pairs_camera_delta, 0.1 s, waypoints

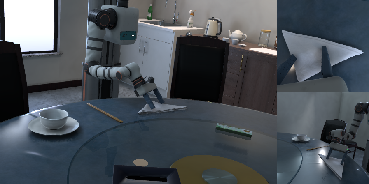R 71 70 1653, 50 86 -8, -50 21 -84, 93. Camera 576, 9 -95 -30

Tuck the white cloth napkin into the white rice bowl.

position x=-1 y=+6 z=+2 rotation rx=-0.2 ry=+0.0 rz=+0.6
